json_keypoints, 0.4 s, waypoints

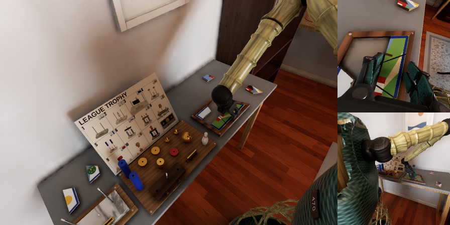R 457 -467 38, -17 -49 -86, -94 34 0, 64. Camera 421 223 755, 35 -58 -74, -90 -44 -8
{"arm": {"points": [477.8, -408.5, 140.5, 496.3, -481.2, 38.0, 417.6, -452.5, 37.6]}}

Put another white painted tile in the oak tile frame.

{"arm": {"points": [531.8, -325.9, 224.9, 570.2, -382.1, 117.6, 488.6, -364.3, 111.7]}}
